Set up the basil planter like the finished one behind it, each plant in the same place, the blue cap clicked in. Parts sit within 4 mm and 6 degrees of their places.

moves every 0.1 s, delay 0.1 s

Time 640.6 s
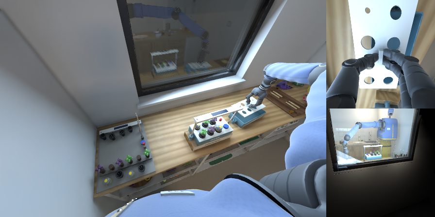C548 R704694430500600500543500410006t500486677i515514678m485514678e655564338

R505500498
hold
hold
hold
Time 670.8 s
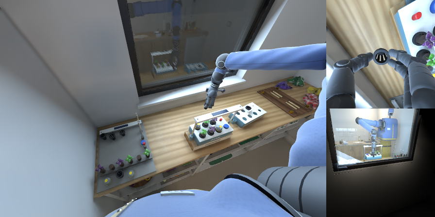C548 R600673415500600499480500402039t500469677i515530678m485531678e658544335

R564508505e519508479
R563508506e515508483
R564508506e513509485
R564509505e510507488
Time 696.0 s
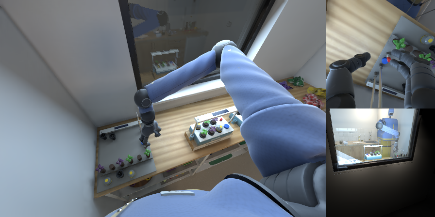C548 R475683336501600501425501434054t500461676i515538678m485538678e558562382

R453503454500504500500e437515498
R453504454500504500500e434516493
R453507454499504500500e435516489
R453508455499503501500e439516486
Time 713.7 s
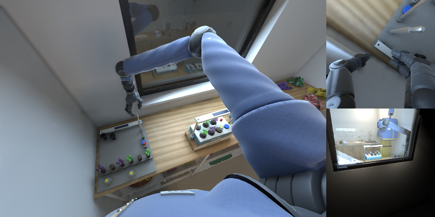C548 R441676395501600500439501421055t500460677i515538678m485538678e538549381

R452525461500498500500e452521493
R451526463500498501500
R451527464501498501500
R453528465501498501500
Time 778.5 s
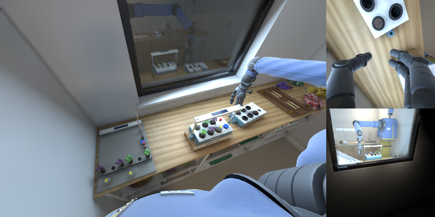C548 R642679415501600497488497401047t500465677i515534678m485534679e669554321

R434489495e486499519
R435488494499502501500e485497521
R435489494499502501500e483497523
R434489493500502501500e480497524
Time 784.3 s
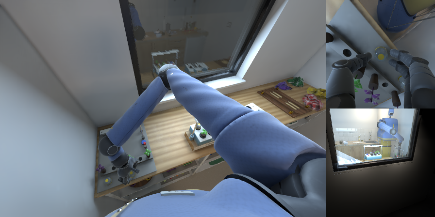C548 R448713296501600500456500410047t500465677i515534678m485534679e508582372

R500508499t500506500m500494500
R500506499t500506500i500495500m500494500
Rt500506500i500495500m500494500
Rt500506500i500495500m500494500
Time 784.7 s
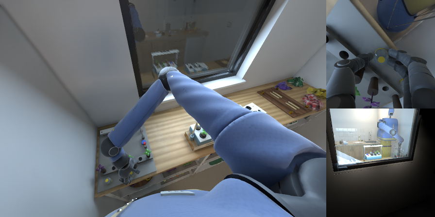C548 R448716296501600500456500410035t500471677i515529678m485529679e509586371

Rt500501500i500495500m500499500
Rt500502499i500499500m500497499
Rt500505498i500498499m500495498
Rt500509497i500496498m500493498
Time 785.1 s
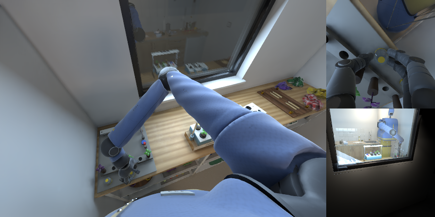C548 R448716296500600500456500410033t500471677i515527679m485528679e509586371

hold
hold
R502490501
R505480504e509481508
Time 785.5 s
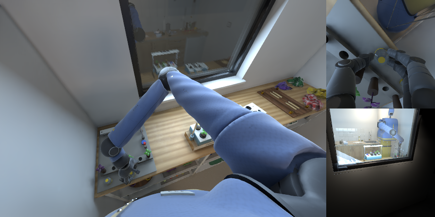C548 R448715296500600500456500410032t500472677i515527678m485527679e509584372

R510473510
R515470515
R519465523
R523461528
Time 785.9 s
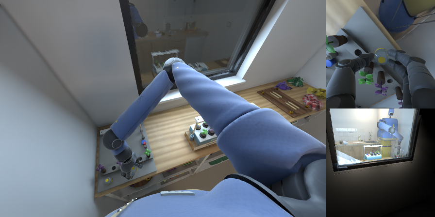C548 R454702303500600501456500410032t500472677i515527678m485527679e518572377

R527458532e549457515
R530458535
R533461538
R535466541
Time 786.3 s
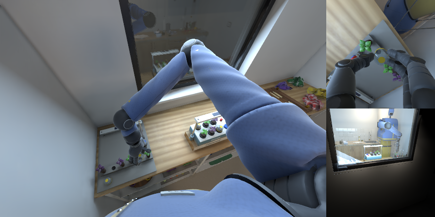C548 R468684319500600500456500410032t500472677i515527678m485527679e541554382

R539475543e572471502
R542483544e574478498
R543491544e571487494
R544497545e571492491
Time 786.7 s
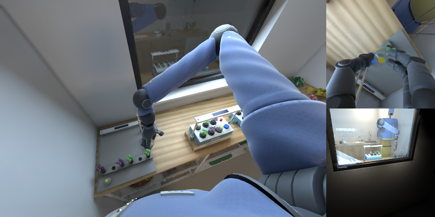C548 R485676338500600500456500410032t500472677i515527678m485527679e572544381

R545500546e567495487
R545501545e564495485
R544500545e559496483
R544499546e556497481
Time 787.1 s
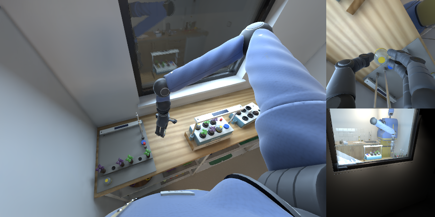C548 R505677358500600500456500410032t500472677i515527678m485527679e599542374

R545501545e550499480
R545499547e545498480
R544498547e542498480
R544499546e537499481
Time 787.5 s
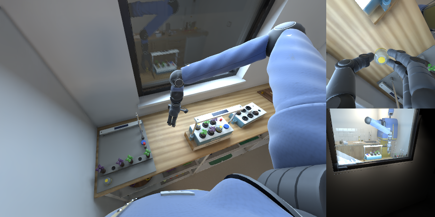C548 R525677379500600500456500410032t500472677i515527678m485527679e619541366

R546499543e534500481
R549498540e531499481
R553498536e533500479
R555498533e531501479
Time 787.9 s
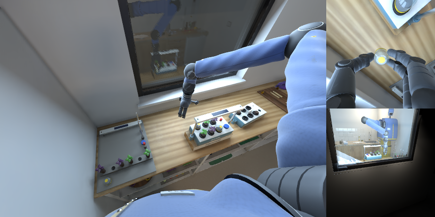C548 R547677397500600500456500410032t500472677i515527678m485527679e633540357

R557499528
R558498524e535515475
R561498520e534517474
R563499515e532510473
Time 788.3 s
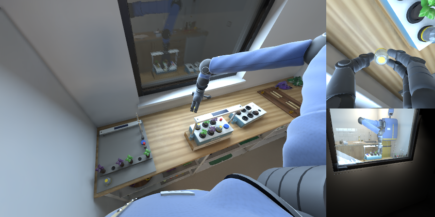C548 R573677408500600500456500410032t500472677i515527678m485527679e647544346

R562499512e527505475
R562499510e524504476
R563500509e523505476
R564501508e521505477
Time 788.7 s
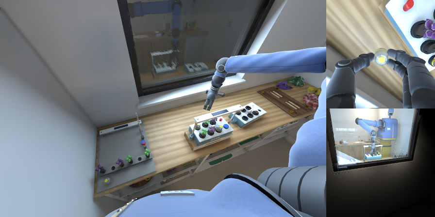C548 R601677413500600500456500410032t500472677i515527678m485527679e659545334

R563503507e519511479
R564505505e519517478
R564507503e516515481
R564508502e512511485
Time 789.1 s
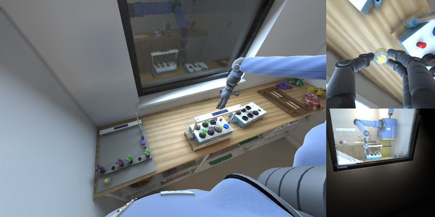C548 R629681416500600499456499410032t500472677i515527678m485527679e667550324

R563509502e508506489
R561512500e507507491
R556509500e504510494
R551509499e503514496
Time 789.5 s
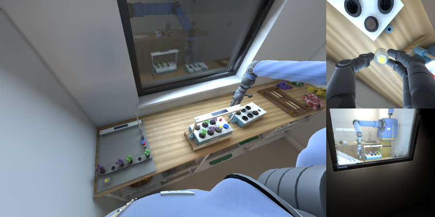C548 R655686417500600500456499410032t500472677i515527678m485527679e671553319

R542508499
R532506499
R521503499
R514501498
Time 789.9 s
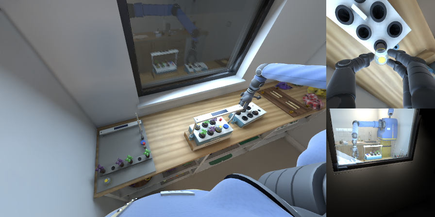C548 R671690417500600500456500410032t500472677i515527678m485527679e671557317

R506499498
hold
R499498499
hold
hold
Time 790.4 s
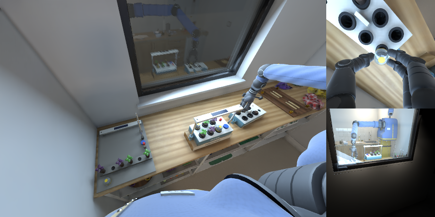C548 R673690417500600500456500410032t500472677i515527678m485527679e672557317

hold
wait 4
R498497498
hold
hold
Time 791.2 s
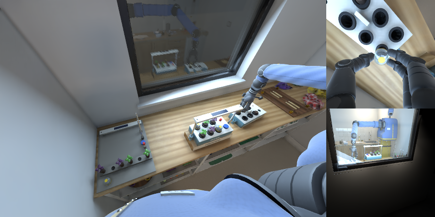C548 R672690417501600500456500410032t500472677i515527678m485527679e672557317

hold
R500503497499500499500
R500508496497500497500
R499510497
R499508498
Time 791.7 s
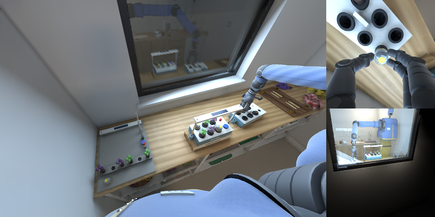C548 R673692416503600497456499410032t500472677i515527678m485527679e670558320

R500506498
R500504498t500505499i500497499m500495498
R499502498t500502500i500499500m500498500
Rt500499500i500501500m500501500
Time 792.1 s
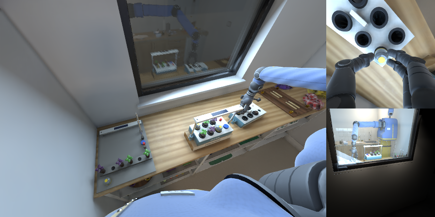C548 R673696416503600497456499410032t500472677i515527678m485527678e670559320

Rt500498500i500502500m500502500
Rt500497500i500504500m500503500
Rt500496500i500505500m500504500
Rt500495500m500504500
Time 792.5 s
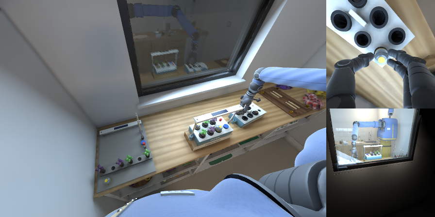C548 R673696416503600497456499410036t500470677i515529678m485529679e670559320

hold
hold
Rm500500499
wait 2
R499487499
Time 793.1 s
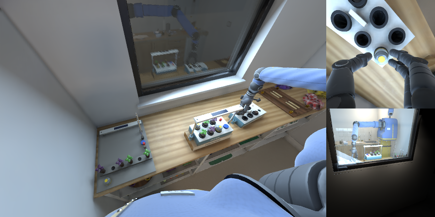C548 R673696416503600497456499410045t500465677i515533678m485533678e670559320

R497477499
R487473499
R474476499t500499499i500502500m500502500
R459482499500500500500e495494507
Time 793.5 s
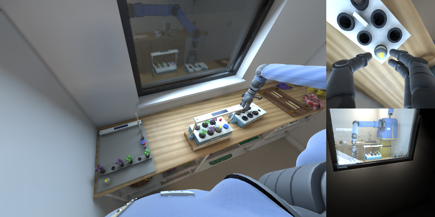C548 R671689416503600498456499410045t500465677i515533678m485533678e671557318

R448487500t500499500e492496511
R439489500e490496515
R435490499e489498517
R433490499500501501500e485498520
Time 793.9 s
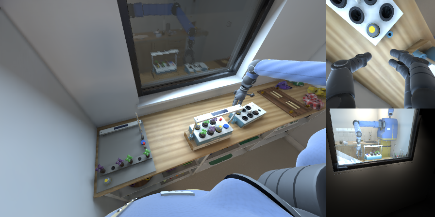C548 R647682417503600498456500410048t500464677i515534678m485534678e669553322

R432492497e485498521
R432492496e482499523
R432492495e481498524
R433493493499501501500e480501524
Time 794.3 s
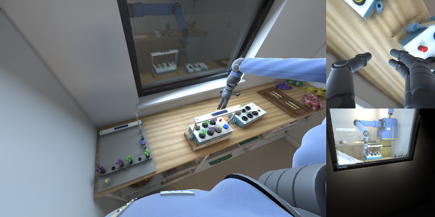C548 R618680416503600498455500411048t500464677i515534678m485534678e662552331

R433492491e478498525
R434495487500501501500e479499523
R434495484e479500522
R435496479500501501500e476501523
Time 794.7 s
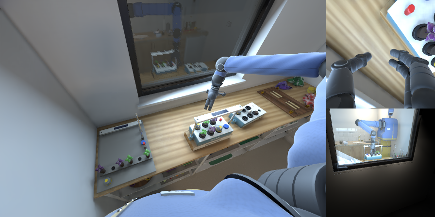C548 R589678412503600499453500412048t500464677i515534678m485534678e653551341

R436496476
R438498473500502501500
R440499469e475503521
R441498467
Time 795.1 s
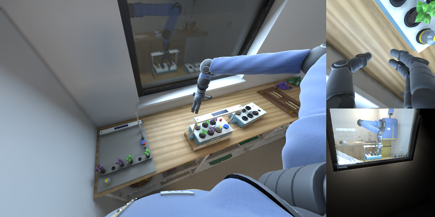C548 R562677402502600499451500413048t500464677i515534678m485534678e643551350

R442499465499501500500
R443501463e468506523
R443500462500501501500e466504522
R444500461500501501500e467506521
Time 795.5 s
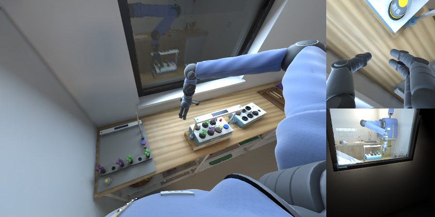C548 R537677387503600499450500413048t500464677i515534678m485534678e628552361

R446500460500501501500e462507521
R447502458e454495523
R446500458499501501500e447488523
R446501457e446497521
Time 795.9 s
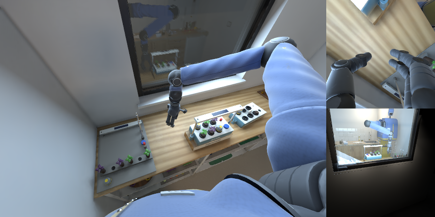C548 R514678370502600499449500414048t500464677i515534678m485534678e607550372

R448501457500501500500
R448501457
R448502457e443511514
R447500458500501501500e440510511
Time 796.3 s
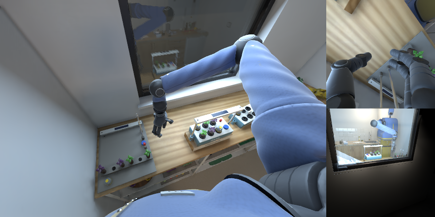C548 R492681352502600499448501415048t500464677i515535678m485534678e581555380

R447500457e438510508
R447499457e436509505
R447501456e434511502
R447500457e435510497
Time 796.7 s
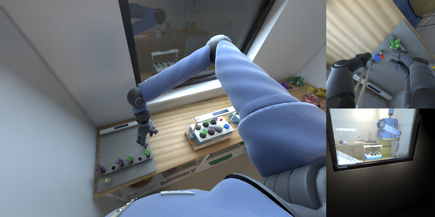C548 R469679334502600500447501415048t500464677i515535678m485534678e550556382

R448503457500501500500e434511494
R448503457500501501500e436513490
R449507456e439517487
R449506457500501501500e438513483
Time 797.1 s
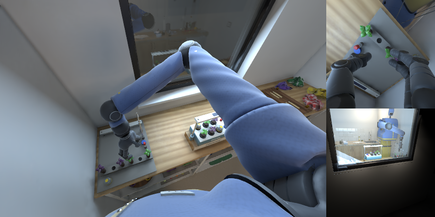C548 R446681316501600499446500416048t500464677i515535678m485534678e520562378

R450511456
R451515456
R453518458500501501500e444518473
R459524462e446502472
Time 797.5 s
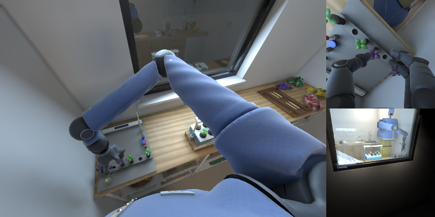C548 R425687298502600499445500416048t500464677i515535678m485534678e493569367

R466528468e454504473
R476529479e472514481
R486528487e487521489
R495521495e499522496
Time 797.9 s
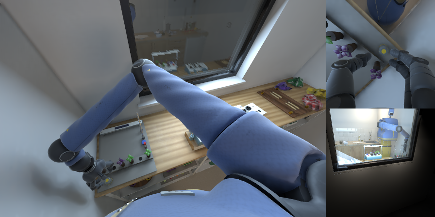C548 R413698287502600500445501417048t500464677i515535678m485534678e479572359

R499514497e505524499
R501507499501501501500e506516501
Re503506501
hold
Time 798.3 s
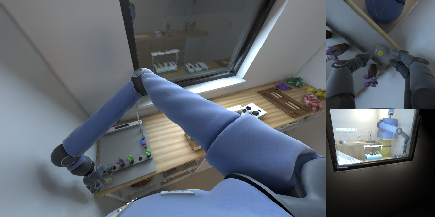C548 R411705285501600500444500417048t500464677i515535678m485534678e478580357

hold
hold
hold
R501499500
R502500500
